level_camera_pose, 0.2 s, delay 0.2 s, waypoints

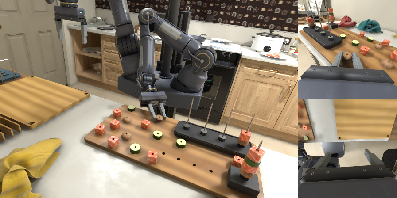R -312 160 801, 0 100 0, -94 0 34, 110. L 76 390 601, 26 29 -92, -96 0 -27, 32. Base. Camera 421, 4 46 88, 100 -9 0
R422540450500600500406500534110 L519598400526529408404500473032 B500500500

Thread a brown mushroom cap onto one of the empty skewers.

L519591399524548415404500473031
